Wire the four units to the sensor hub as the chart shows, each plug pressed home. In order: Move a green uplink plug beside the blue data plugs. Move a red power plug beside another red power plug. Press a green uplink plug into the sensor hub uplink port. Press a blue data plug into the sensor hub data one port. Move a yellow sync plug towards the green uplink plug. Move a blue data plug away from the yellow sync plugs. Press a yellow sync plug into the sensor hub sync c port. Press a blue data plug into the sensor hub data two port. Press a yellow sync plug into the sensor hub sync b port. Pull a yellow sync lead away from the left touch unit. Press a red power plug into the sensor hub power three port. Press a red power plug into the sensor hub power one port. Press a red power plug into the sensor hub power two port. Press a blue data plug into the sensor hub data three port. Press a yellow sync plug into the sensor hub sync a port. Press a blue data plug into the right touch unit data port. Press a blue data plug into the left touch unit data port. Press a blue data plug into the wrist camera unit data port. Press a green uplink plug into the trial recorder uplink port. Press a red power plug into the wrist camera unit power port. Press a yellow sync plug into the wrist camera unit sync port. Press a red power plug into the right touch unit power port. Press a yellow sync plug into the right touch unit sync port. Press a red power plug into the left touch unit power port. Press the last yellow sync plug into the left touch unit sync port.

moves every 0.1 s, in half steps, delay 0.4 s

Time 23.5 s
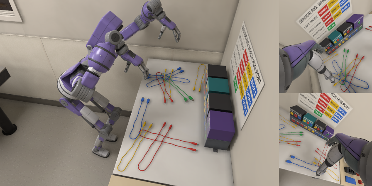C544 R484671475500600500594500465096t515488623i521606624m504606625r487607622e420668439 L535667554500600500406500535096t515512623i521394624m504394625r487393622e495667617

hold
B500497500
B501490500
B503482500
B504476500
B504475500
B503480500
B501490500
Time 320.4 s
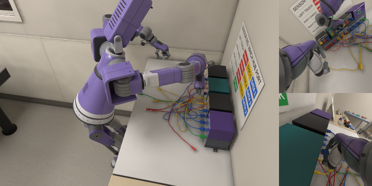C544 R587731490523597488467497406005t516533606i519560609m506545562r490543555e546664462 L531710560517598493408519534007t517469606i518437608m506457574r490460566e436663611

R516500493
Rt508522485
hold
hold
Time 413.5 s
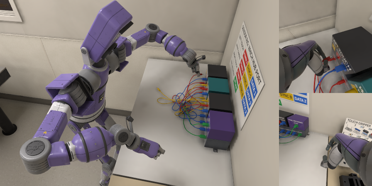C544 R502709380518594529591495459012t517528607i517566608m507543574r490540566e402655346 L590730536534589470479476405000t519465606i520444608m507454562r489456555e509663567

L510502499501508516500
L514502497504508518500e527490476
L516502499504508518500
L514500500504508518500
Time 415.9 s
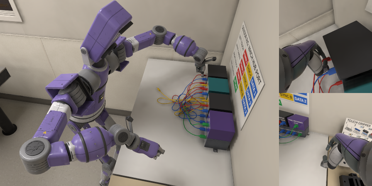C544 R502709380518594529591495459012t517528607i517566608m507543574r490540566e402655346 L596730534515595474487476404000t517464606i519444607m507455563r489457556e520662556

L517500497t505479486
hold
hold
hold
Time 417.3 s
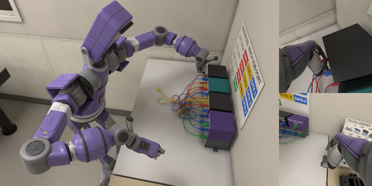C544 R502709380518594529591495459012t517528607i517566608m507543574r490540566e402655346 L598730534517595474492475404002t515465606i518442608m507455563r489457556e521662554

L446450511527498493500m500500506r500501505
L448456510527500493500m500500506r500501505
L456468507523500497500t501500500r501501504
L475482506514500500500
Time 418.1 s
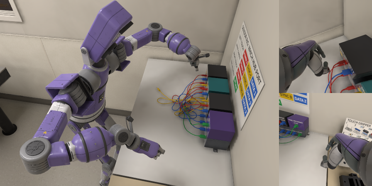C544 R502709380518594529591495459012t517528607i517566608m507543574r490540566e402655346 L584715538524597497491499400008t517469606i518437607m507456573r490459565e514659563

L465500510499526499500
L431498519499542496500
L402496524497554494500
L381494528497560494500e339534588
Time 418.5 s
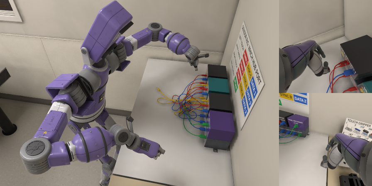C544 R502709380518594529591495459012t517528607i517566608m507543574r490540566e402655346 L583715538524597497490500400008t517469606i518437607m507456574r490460566e514659563

L378496528497562497500e316542571
L374496530497564497500e292542547
L380494530494562497500e286528519
L395498526496554499500e312512496
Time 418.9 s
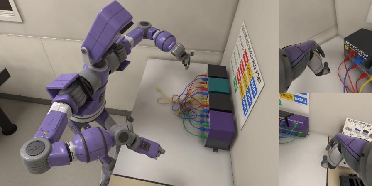C544 R502709380518594530591495460012t517528607i517566608m507543574r490540566e402655346 L568714542525596489460500409011t517471606i518435607m507456574r490460566e497662576

L418496520496546499500e353500480
L446500514496534499500
L470498510496522499500
L489500506497512500500
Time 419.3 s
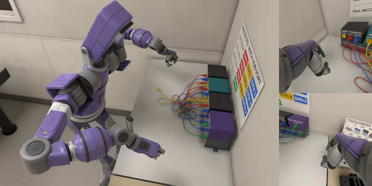C544 R502709380518594529591495460012t517528607i517566608m507543574r490540566e402654346 L540713548519595476422500438011t517471606i518435607m507456574r490460566e448670586

L497500503
hold
hold
B500500496
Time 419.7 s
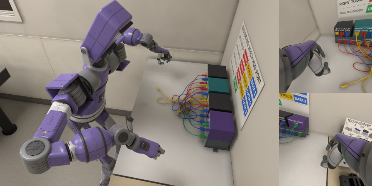C544 R502709380518594529591495459012t517528607i517566608m507543574r490540566e402654346 L532713550515595471412500453011t517471606i518435607m507456574r490460566e433669582

B501501482
B502501463
B503501448
B504501439
B504501438
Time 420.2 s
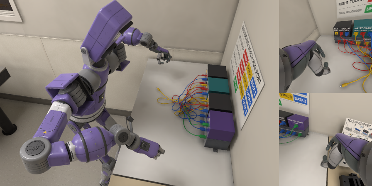C544 R502709380518594529591495459012t517528607i517566608m507543574r490540566e402654346 L532713550515594471411500454011t517471606i518435607m507456574r490460566e433668582

B503501443
B502501458
B501501477
hold
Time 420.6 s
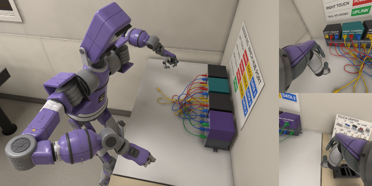C544 R490709370522594527585495448012t517528607i517566608m507543574r490540566e387654349 L543713534511594469406499466011t517471606i518435607m507456574r490460566e449668580

hold
hold
hold
hold
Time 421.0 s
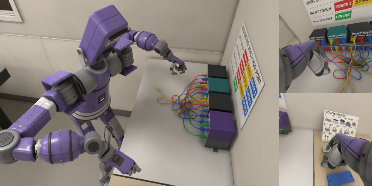C544 R478709362525594524577495437012t517528607i517566608m507543574r490540566e372655355 L551713518506595468402499479011t517471606i518435607m507456574r490460566e464668576

hold
L501498501501500499500
L507496504504502496500
L514494508507504493500e507480501
L521490513510506490500e508468503
L527486516513508484500e506462503
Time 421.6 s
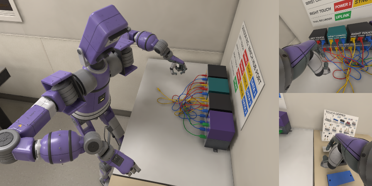C544 R478709362525594524578495437012t517528607i517566608m507543574r490540566e373654355 L551713519507594468402499478011t517471606i518435607m507456574r490460566e464668576

L533480516517512480500e510458501
L537478514521516479500e513450501
L541476510523522477500e518442499
L541476504525528477500e525438494
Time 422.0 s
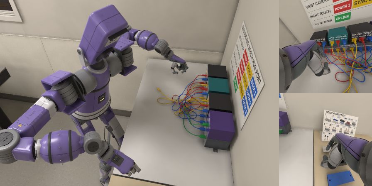C544 R478709362525594524578495437012t517528607i517566608m507543574r490540566e373654355 L555711521511596473402507482011t517471606i518435607m507456574r490460566e465663576

L541474496527534476500e527436493
L540478486530540476500e535436487
L535484473531548477500e542438483
L530490459531556480500e549440479
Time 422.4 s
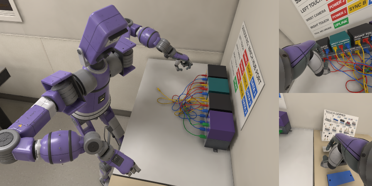C544 R478709363525594524578495437012t517528607i517566608m507543574r490540566e372655355 L563707524523596485403523497011t517471606i518435607m507456574r490460566e470651576

L521498442532566482500e558442473
L508512432533572487500e562450469
L493526425531580491500e568458466
L476538425530586499500
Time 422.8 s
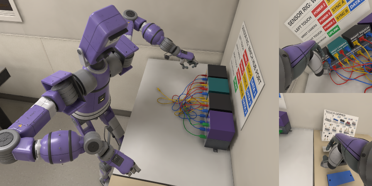C544 R478709362525594524578495437012t517528607i517566608m507543574r490540566e372654355 L571702520536593496413536533011t517471606i518435607m507456574r490460566e478638572

L457554432530590504500
L442566445530590510500
L426574463528590517500e572496462
L418578486530588524500e568506463
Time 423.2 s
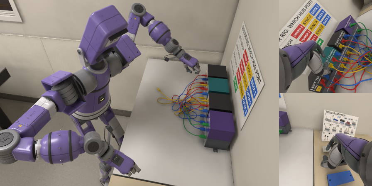C544 R478709362525594524578495437012t517528607i517566608m507543574r490540566e373655355 L573704508543590497441530575011t517471606i518435607m507456574r490460566e489630567

L417574510530580527500
L412572528528576531500
L419560544527568532500
L428552555527562532500
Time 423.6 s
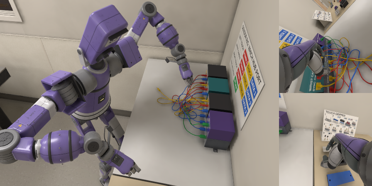C544 R478709362525594524578495437012t517528607i517566608m507543574r490540566e373654355 L561718496533594492499509600011t517471606i518435607m507456574r490460566e504626559

L438544562527554530500
L448534564524546527500e531528486
L456524561521540524500
L465518558520534523500
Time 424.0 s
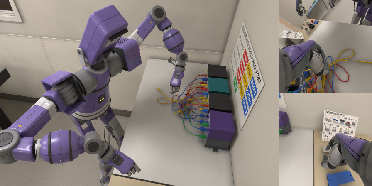C544 R478709362525594524578495437012t517528607i517566608m507543574r490540566e372655355 L540734503507600502557494582011t517471606i518435607m507456574r490460566e518630550

L473512550517528520500
L482506538513520516500
L487504527510514510500
L493502516506508506500
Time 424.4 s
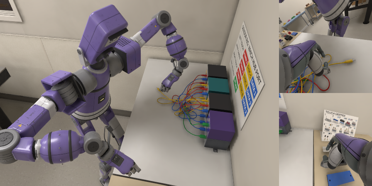C544 R478709362525594524578495437012t517528607i517566608m507543574r490540566e373654355 L530740515493598516579495561011t517471606i518435607m507456574r490460566e522634548

hold
L500500500
hold
hold
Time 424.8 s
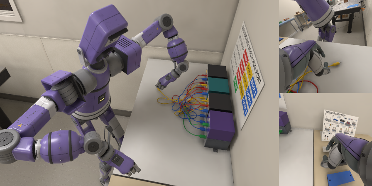C544 R478709362525594524578495437012t517528607i517566608m507543574r490540566e373654355 L526742524486595527588500547011t517471606i518435607m507456574r490460566e525638547

L497510506
L493522513
L489534520
L486542523501502501500
L489548520
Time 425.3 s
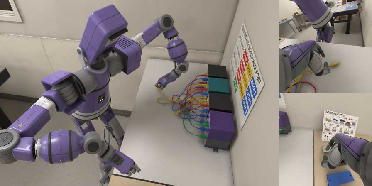C544 R478709362525594524578495437012t517528607i517566608m507543574r490540566e373654355 L525743525485595529589500546011t517471606i518435607m507456574r490460566e525638547

L493548516
L494542508
L497532506
L499520501
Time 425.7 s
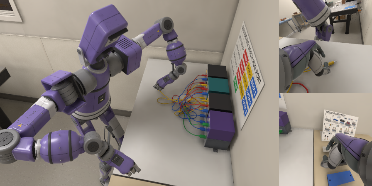C544 R478709362525594524578495437012t517528607i517566608m507543574r490540566e373654355 L523751530485594529589501545011t517471606i518435607m507456574r490460566e526645548

L500512500
hold
hold
hold
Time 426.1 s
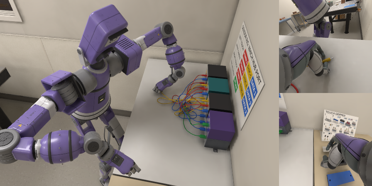C544 R478709362525594524578495437012t517528607i517566608m507543574r490540566e373654355 L522758531485594529589501545011t517471606i518435607m507456574r490460566e526650549

Lt500495500i500505500
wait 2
Li501505500
Li501505500
Lt500499500
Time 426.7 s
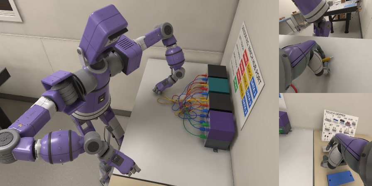C544 R478709362525594524578495437012t517528607i517566608m507543574r490540566e373654355 L522759531485594529589500545010t517471606i518435607m507456574r490460566e526652550

Lt500502500i500500499
Lt501492496i501507496m500500499r500500499
Lt502483490i503515490m500500497r500500497
Lt503477486i504520487
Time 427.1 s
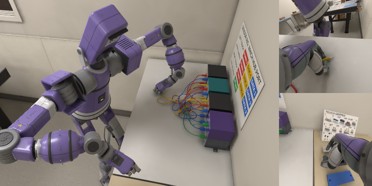C544 R478709362525594524578495437012t517528607i517566608m507543574r490540566e373654355 L522759531485594529589500545002t517466606i519442608m507456574r490460566e526652550

Lt503479487m500500497r500500497
Lt503478486i505520486m500500497r500500497
Lm500500497
Li505521485m500500497r500499497
